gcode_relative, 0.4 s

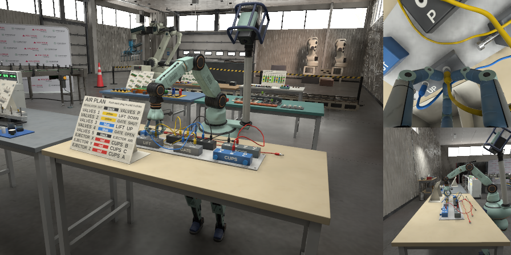R 527 -148 78, 0 -1 -100, 93 37 0, 15, tips 0 -16 133, 14 8 133, -12 7 133. Base. Camera 1787 631 510, -88 -39 -25, -41 91 3

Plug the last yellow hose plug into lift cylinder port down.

G91 G1 X0.0 Y0.0 Z0.0 A0.0 B0.0 C0.0 S0.0
M100 (thumb) 0.0 3.3 -1.7
M100 (index) -4.6 -2.8 -2.5
M100 (middle) 4.6 -2.5 -2.6
